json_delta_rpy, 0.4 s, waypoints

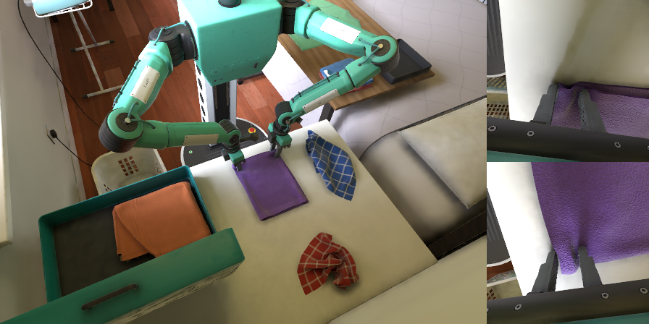R 410 -127 776, 10 15 -98, 100 -2 9, 28. L 414 43 776, 9 -14 -99, 100 0 9, 30. Base. Camera 1031 -426 1847, -49 25 -84, 43 90 3

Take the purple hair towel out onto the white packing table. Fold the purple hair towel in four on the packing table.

{"right": {"position": {"x": -1.3, "y": -0.4, "z": -2.8}, "rotation": {"roll": 0.0, "pitch": 0.7, "yaw": -0.1}, "grip": 0.19}, "left": {"position": {"x": -1.4, "y": 0.6, "z": -3.6}, "rotation": {"roll": -0.2, "pitch": 0.8, "yaw": -0.2}, "grip": 0.22}}
